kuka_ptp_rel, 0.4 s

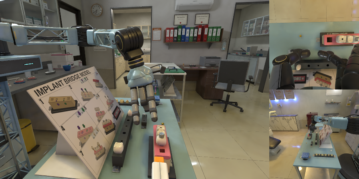R joints -50 90 -86 96 104 75 39, 847 61 980, 29 2 -96, 5 -100 -1, 21, tips 0 -24 158, 30 125 157, 0 21 160, -30 125 157. Torso joints 641. Camera 917 -481 1224, -23 93 -29, 97 23 -1

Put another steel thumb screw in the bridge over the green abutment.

PTP_REL {A1 -2.77, A2 2.34, A3 -1.59, A4 -1.13, A5 -0.85, A6 3.76, A7 -26.55}
GRIP(21.2)
SET_torso({t1 -2.1})
